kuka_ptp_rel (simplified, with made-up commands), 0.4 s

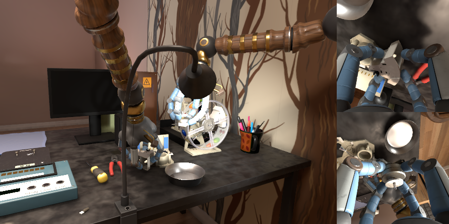R joints 29 48 -75 67 69 -77 -88, 729 -53 203, -10 40 -91, -45 80 40, 46, tips 0 -36 177, 36 1 179, -1 29 175, -33 1 177. L joints 16 60 -119 46 87 -26 0, 810 67 44, 30 -27 -92, -72 57 -40, 59, tips 0 38 177, 40 1 177, 0 -41 178, -36 0 177. Torso joints 621. Camera 35 405 383, 85 -49 -19, -49 -87 3

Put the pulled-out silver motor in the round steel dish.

R: PTP_REL {A1 0.67, A2 -0.78, A3 -2.12, A4 2.33, A5 -2.91, A6 -0.09, A7 0.37}
R: GRIP(30.9)
R: SET_middle({middle_x 0.0, middle_y 1.0, middle_z 1.0})
R: SET_ring({ring_x 0.0, ring_y -1.1, ring_z 0.1})
L: PTP_REL {A1 -0.05, A2 -0.06, A3 0.13, A4 -0.14, A5 0.10, A6 -0.06, A7 -0.22}
L: GRIP(63.5)
L: SET_thumb({thumb_x 0.0, thumb_y 18.0, thumb_z 6.5})
L: SET_index({index_x 29.3, index_y 3.1, index_z 12.6})
L: SET_middle({middle_x -4.3, middle_y -30.2, middle_z 12.7})
L: SET_ring({ring_x -23.3, ring_y 2.2, ring_z 9.6})
